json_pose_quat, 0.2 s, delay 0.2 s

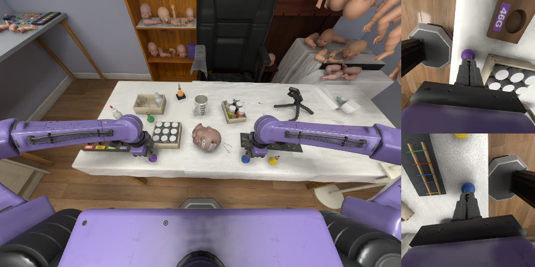R 363 -225 78, 0 0 -100, -100 1 0, 7. L 369 239 76, 0 0 -100, 100 0 0, 7. Base. Head 0 58. Camera 119 0 651, 53 0 -85, 0 -100 0
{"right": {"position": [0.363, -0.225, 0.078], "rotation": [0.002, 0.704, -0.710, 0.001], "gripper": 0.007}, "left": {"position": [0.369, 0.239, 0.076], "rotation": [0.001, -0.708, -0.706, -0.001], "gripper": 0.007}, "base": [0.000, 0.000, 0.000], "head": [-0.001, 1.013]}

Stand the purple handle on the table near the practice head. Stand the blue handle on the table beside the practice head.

{"right": {"position": [0.364, -0.219, 0.092], "gripper": 0.000}, "left": {"position": [0.368, 0.233, 0.086], "rotation": [-0.001, -0.708, -0.706, -0.001], "gripper": 0.000}, "head": [-0.002, 1.011]}
